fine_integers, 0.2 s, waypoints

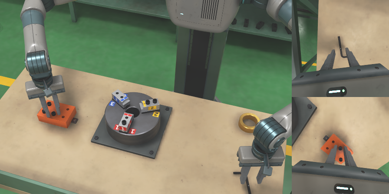R 617 -445 53, 0 0 -100, 56 -83 0, 28. L 679 315 45, 0 0 -100, 32 -95 0, 44. Base. Camera 1361 171 1137, -63 -20 -75, -30 95 -1
61662,-44464,5326,30021,9167,-45,2848,67917,31530,4498,-30980,-5016,21,4387,0,0,0

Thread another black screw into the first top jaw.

61639,-44448,5307,30024,9169,-44,48,67896,31521,4517,-30992,-5018,21,4387,-4,9,0
